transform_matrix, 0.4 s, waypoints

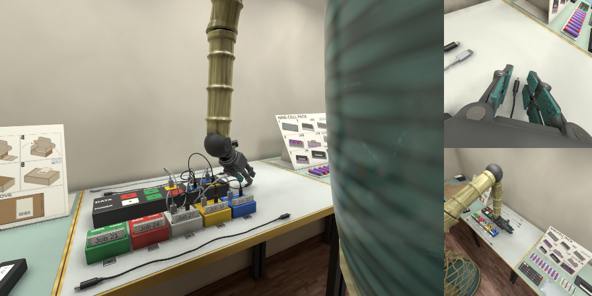R 602 -476 826, 4 -74 -67, -100 -5 0, 30. Base. Camera 153 178 1096, 65 -74 -20, -75 -66 -2
matrix: 0.034 -0.999 0.038 0.602 -0.666 -0.051 -0.744 -0.476 0.745 0.000 -0.667 0.826; gripper: 0.030
base: 0.000 0.000 0.000

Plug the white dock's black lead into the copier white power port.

matrix: 0.033 -0.999 0.038 0.600 -0.666 -0.050 -0.744 -0.482 0.745 0.000 -0.667 0.819
